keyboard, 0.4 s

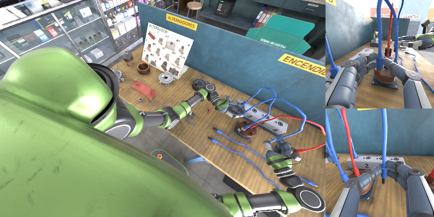R 579 570 128, 46 17 87, 89 -5 -46, 7, tips 0 -3 143, 12 20 146, -12 21 147. L 468 578 286, 89 -1 -46, -46 4 -89, 9, tips 0 14 145, 12 -11 146, -12 -12 146. Base. Camera 707, 0 88 48, 100 0 0

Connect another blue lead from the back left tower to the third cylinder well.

R> d24 w46 i1 l2 x7 L> d12 r2 s6 i2 l1 x9
